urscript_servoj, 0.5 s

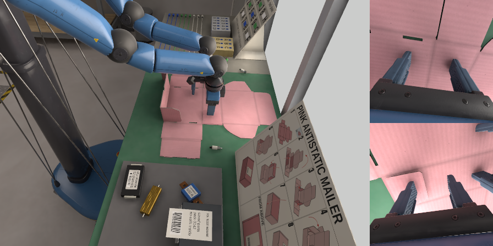R joints -14 40 38 11 -76 11, 622 -33 28, -1 19 -98, -2 98 19, 60. L joints -15 31 52 0 -84 -75, 588 74 15, 0 0 -100, 100 0 0, 74. Torso joints 816. Base. Camera 569 -814 731, -5 69 -72, 100 8 1
servoj([-0.2510, 0.7002, 0.6642, 0.1911, -1.3322, 0.1880]) # right
rq_move(92) # right
servoj([-0.2692, 0.5439, 0.9132, 0.0039, -1.4585, -1.3032]) # left
rq_move(53) # left
set_torso([0.816])
set_base([0.000, 0.000, 0.0000])

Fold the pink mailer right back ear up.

servoj([-0.2441, 0.6672, 0.8107, 0.1396, -1.4558, 0.2090]) # right
servoj([-0.2688, 0.5477, 0.8623, 0.0071, -1.4134, -1.3030]) # left
rq_move(49) # left
set_torso([0.815])
